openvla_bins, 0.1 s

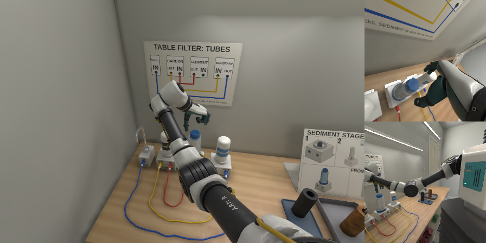R 61 16 778, 5 82 58, 87 -32 38, 81, tips 15 -1 124, 24 95 125, 6 95 125, -10 40 66, -22 39 59. Base. Head -36 33. Camera 725, 0 -83 -55

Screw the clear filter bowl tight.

130 134 116 136 127 113 214 128 128 128 128 128 128 128 128 128 128 128 128 128 128 128 128 128 128 128 128
